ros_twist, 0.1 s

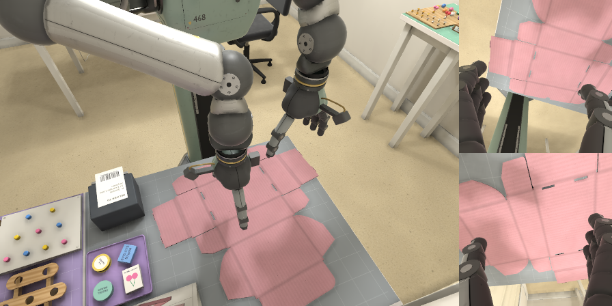R 557 -172 147, -1 1 -100, -99 16 1, 126, tips 0 -75 145, 23 74 147, 0 74 147, -23 74 147. L 535 -2 238, 0 -3 -100, 18 -98 3, 122, tips 0 71 145, 23 -69 147, 0 -69 147, -23 -69 147. Base. Camera 846 -313 686, -58 27 -77, 45 89 -2

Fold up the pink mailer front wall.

right_twist: {linear: {x: 0.042, y: 0.089, z: -0.157}, angular: {x: -0.08, y: -0.07, z: 0.45}}
right_gripper: {position: 0.126}
right_thumb: {thumb_x: 0.000, thumb_y: 0.000, thumb_z: 0.000}
right_index: {index_x: 0.000, index_y: 0.000, index_z: 0.000}
right_middle: {middle_x: 0.000, middle_y: 0.000, middle_z: 0.000}
right_ring: {ring_x: 0.000, ring_y: 0.000, ring_z: 0.000}
left_twist: {linear: {x: -0.094, y: 0.041, z: -0.075}, angular: {x: -0.17, y: 0.01, z: 0.69}}
left_gripper: {position: 0.104}
left_thumb: {thumb_x: 0.000, thumb_y: -0.027, thumb_z: 0.001}
left_index: {index_x: 0.000, index_y: 0.038, index_z: 0.001}
left_middle: {middle_x: 0.000, middle_y: 0.038, middle_z: 0.001}
left_ring: {ring_x: 0.000, ring_y: 0.038, ring_z: 0.001}
cmd_vel: {linear: {x: 0.000, y: 0.000}, angular: {z: 0.00}}
